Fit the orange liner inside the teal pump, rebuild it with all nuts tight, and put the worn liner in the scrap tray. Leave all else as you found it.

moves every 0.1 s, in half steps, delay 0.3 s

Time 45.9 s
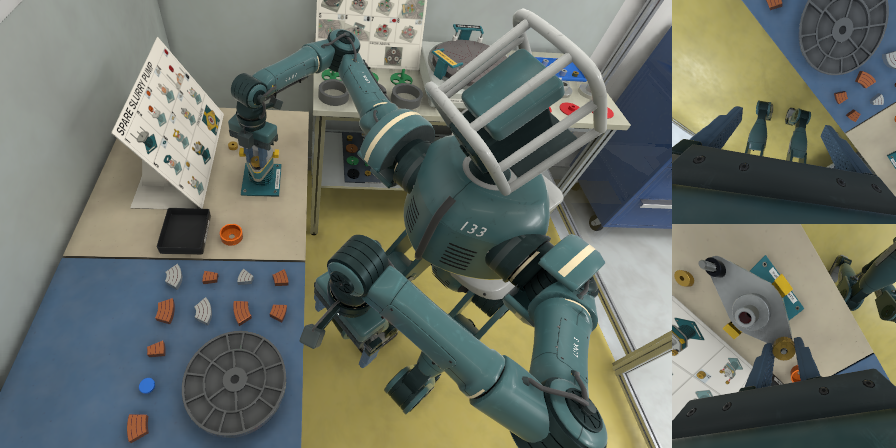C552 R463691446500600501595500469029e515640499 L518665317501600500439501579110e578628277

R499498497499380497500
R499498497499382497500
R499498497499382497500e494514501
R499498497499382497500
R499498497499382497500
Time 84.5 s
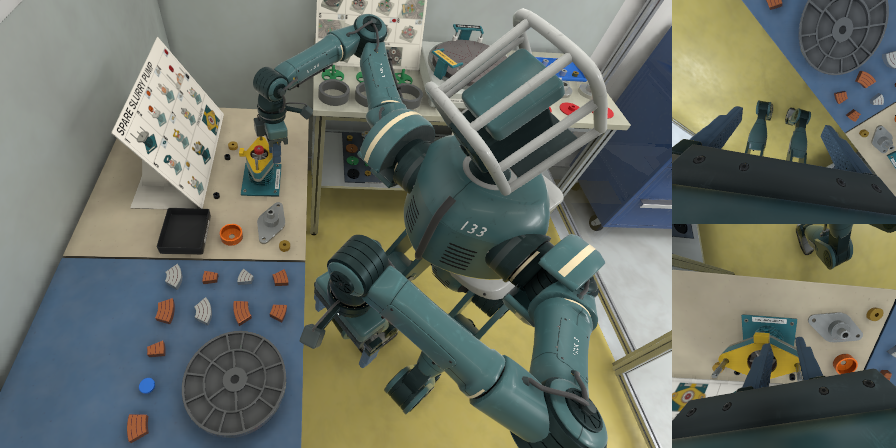C552 R475691455500600499526500403032e533629502 L518665317501600500439501579110e578628277

hold
hold
R501514498
R501526498
R500526500
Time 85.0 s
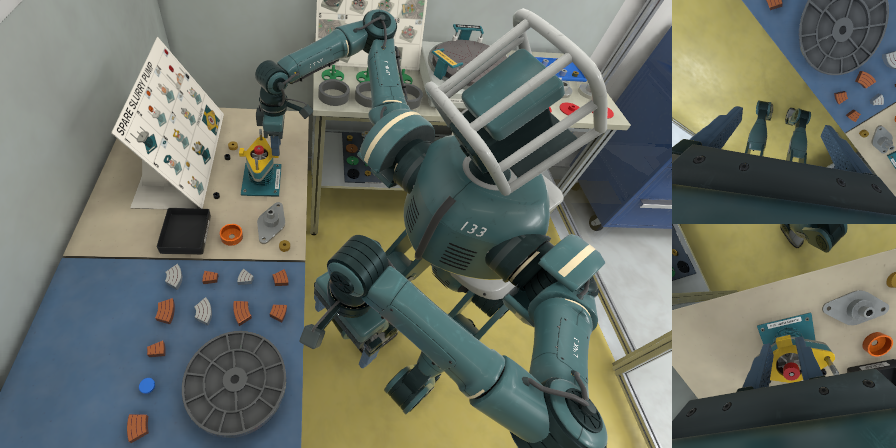C552 R475692461500600500502500400032e537627501 L518665317501600500439501579110e578628277

R500518500500498500467
R500510500
hold
R500500500
R500498500
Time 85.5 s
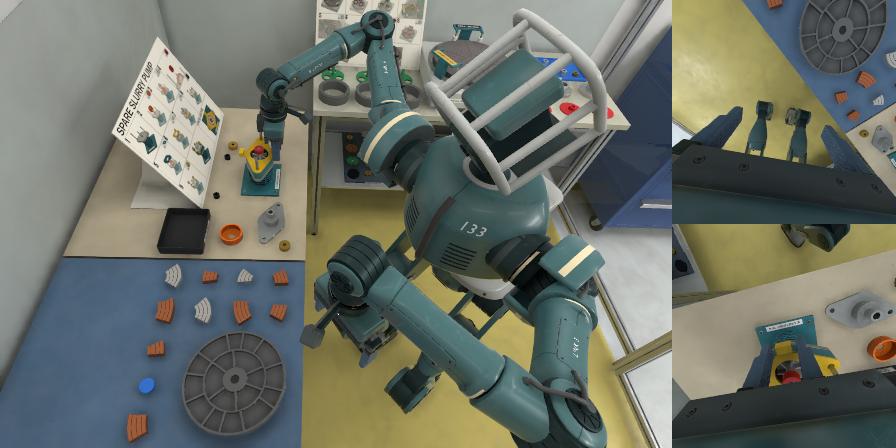C552 R475697461501600500503500400031e536627501 L518665317501600500439501579110e578628277

R500486500
R500470500
R500442500
R499424502e512498501
R498432503
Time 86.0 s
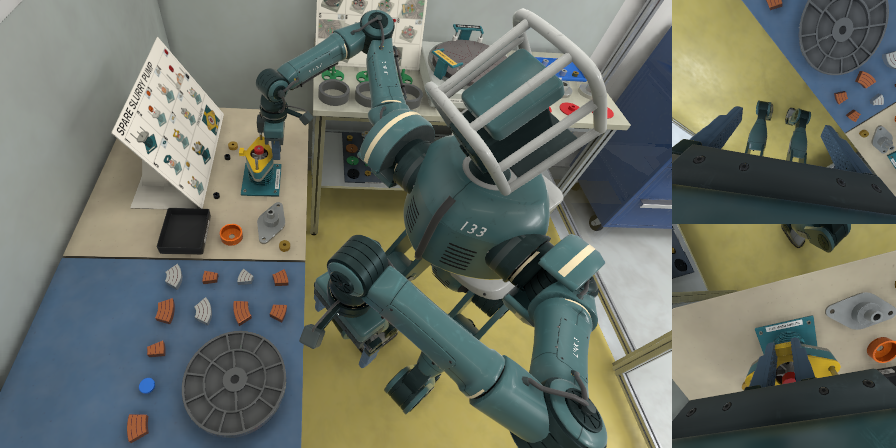C552 R475696461501600500503500400021e536627501 L518665317501600500439501579110e578628277

R497454508500500500500
R489478527500498500500
R479494549500496500500
R471500572500494500500
R464502589502490501500
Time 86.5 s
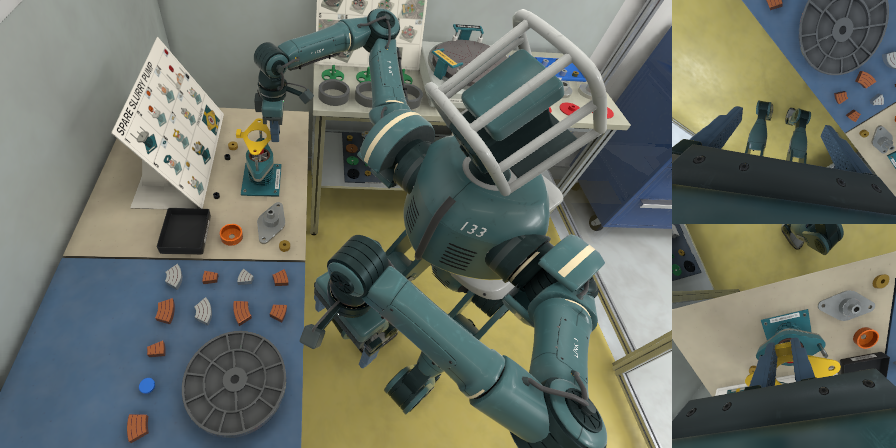C552 R474680462500600500503500400021e538626501 L518665317501600500439501579110e578628277

R463504595502488501500
R463514595500486500500
R462542597500484500500e480526508
R462570597502482501500e474534509
R460592596502484501500
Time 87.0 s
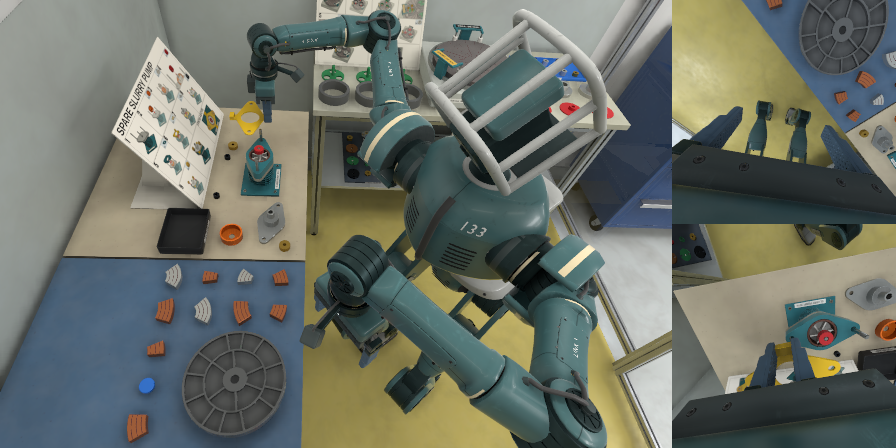C552 R467680482500600500510500401021e539627502 L518665317501600500439501579110e578628277

R461600594502486501500
R464598589502488501500
R468592580502492501500
R479578553502496501500
R488566528
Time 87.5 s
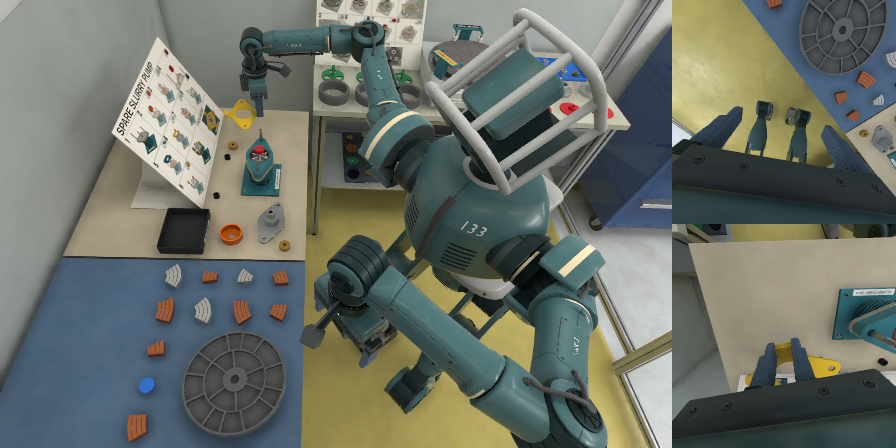C552 R457698508501600499524499403021e531635503 L518665317501600500439501579110e578628277

R495554511501498503500e486522500
R496542502e490518501
R498528499e493510500
R500516500e496504499
R500506500e500502500
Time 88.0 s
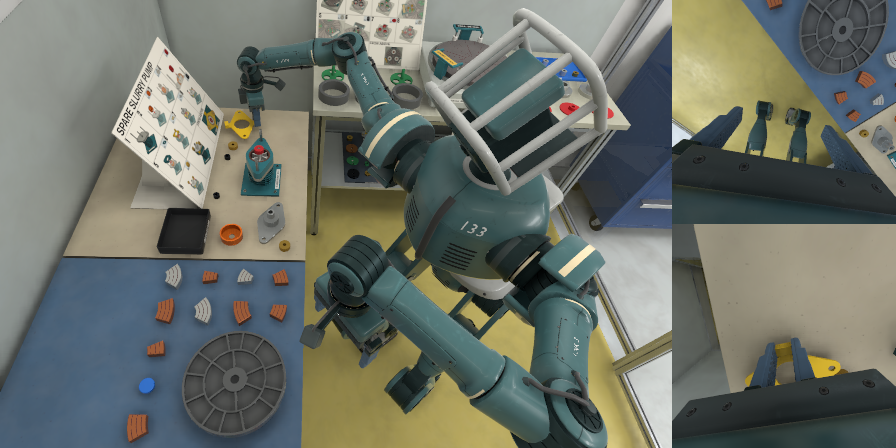C552 R452719521500600500528500404021e521643503 L518665317501600500439501579110e578628277

hold
hold
R500504500500500500512
hold
hold
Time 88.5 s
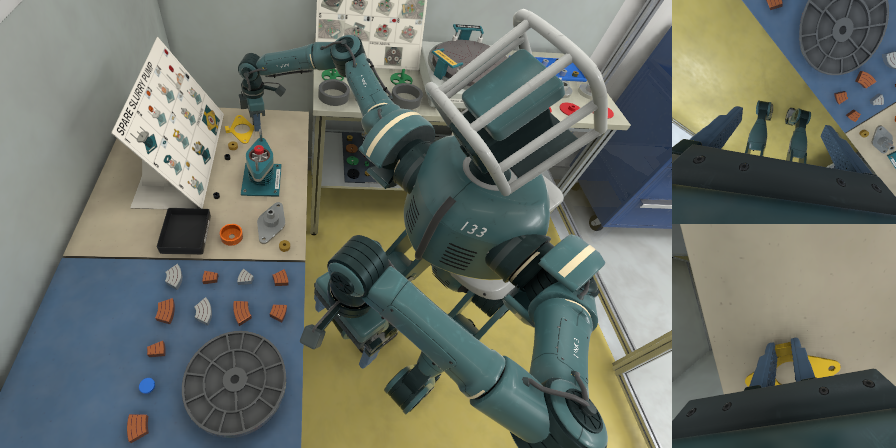C552 R452722521500600500529500404021e521644502 L518665317501600500439501579110e578628277

hold
R500500500
R500488500
R500468500501502498540
R501438496500506500540
R502414487500514500540
